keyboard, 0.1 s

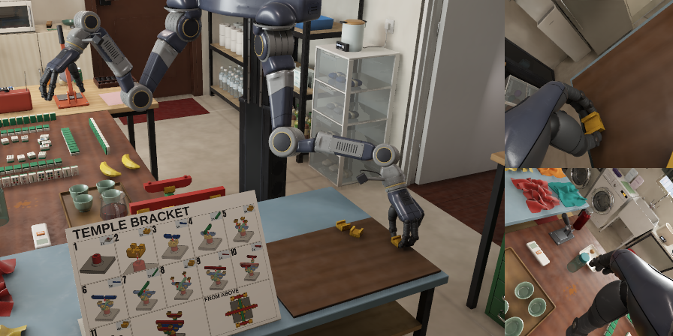R -587 518 1663, 0 100 0, -68 0 -73, 96, tips 15 -12 123, 21 106 124, 4 106 125, -13 107 122, -28 104 102. L 421 811 1282, 0 100 0, -45 0 89, 25, tips 15 -26 124, 24 -66 126, 6 -66 125, -10 -40 60, -21 -40 54. Base. Camera 837, 1 42 91, 100 -1 0

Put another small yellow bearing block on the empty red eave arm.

L> r9 x15 ring 0 -1 -2 little 0 -1 -1
